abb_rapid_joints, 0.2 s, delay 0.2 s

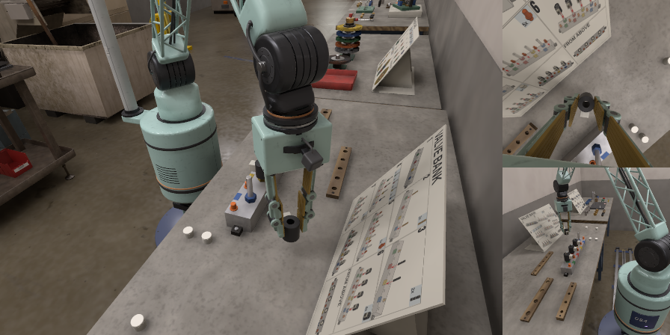R joints 127 34 103 0 42 15, -430 -602 105, -1 -1 -100, -61 79 0, 38. Torso joints 37. Base. Camera -866 -736 582, 72 36 -59, 40 -91 -7
MoveAbsJ [127.4,34.0,103.4,0.1,41.8,15.2], vmax, fine, tool0;
g_MoveTo 38.0;
Set_torso [37.2];
Set_base [0.0,0.0,0.0];

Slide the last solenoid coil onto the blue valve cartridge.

MoveAbsJ [127.7,25.0,108.7,-0.2,46.1,-14.0], vmax, fine, tool0;
g_MoveTo 28.4;
